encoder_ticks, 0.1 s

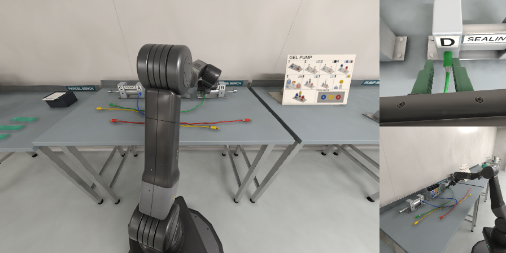R joints 43 33 63 23 42 -32, 564 -478 70, 67 -28 -69, -38 -93 0, 27. Torso joints 204. Base. Camera -93 -41 416, 69 -35 -63, -45 -89 0
2540,2420,2762,2308,2526,1683,27,204,0,0,2048

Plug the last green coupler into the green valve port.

2524,2395,2776,2353,2554,1618,27,204,0,0,2048
